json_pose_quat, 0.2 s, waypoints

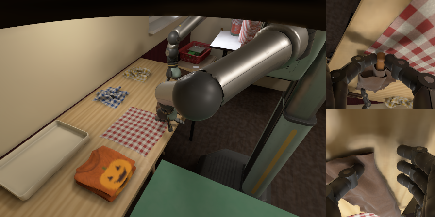R 503 -46 805, -22 25 -94, -97 -12 20, 45, tips 0 -32 145, 23 30 147, 0 30 147, -23 31 147. L 440 219 806, 20 -42 -89, 87 50 -4, 6, tips 0 13 144, 23 -84 143, 0 -11 145, -23 -87 141. Base. Camera 173 842 1446, 32 -70 -64, -91 -42 1
{"right": {"position": [0.503, -0.046, 0.805], "rotation": [0.019, -0.727, 0.665, 0.169], "gripper": 0.045, "thumb": [0.000, -0.032, 0.145], "index": [0.023, 0.030, 0.147], "middle": [0.000, 0.030, 0.147], "ring": [-0.023, 0.031, 0.147]}, "left": {"position": [0.440, 0.219, 0.806], "rotation": [0.195, 0.481, 0.844, -0.135], "gripper": 0.006, "thumb": [0.000, 0.013, 0.144], "index": [0.023, -0.084, 0.143], "middle": [0.000, -0.011, 0.145], "ring": [-0.023, -0.087, 0.141]}, "base": [0.000, 0.000, 0.000]}

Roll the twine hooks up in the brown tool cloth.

{"right": {"position": [0.503, -0.046, 0.811], "rotation": [0.016, -0.726, 0.666, 0.171], "gripper": 0.049, "thumb": [0.000, -0.036, 0.145], "ring": [-0.023, 0.030, 0.147]}, "left": {"position": [0.441, 0.219, 0.806], "gripper": 0.000, "thumb": [0.000, -0.003, 0.136], "index": [0.023, -0.090, 0.139], "middle": [0.000, 0.013, 0.132], "ring": [-0.023, -0.090, 0.140]}}
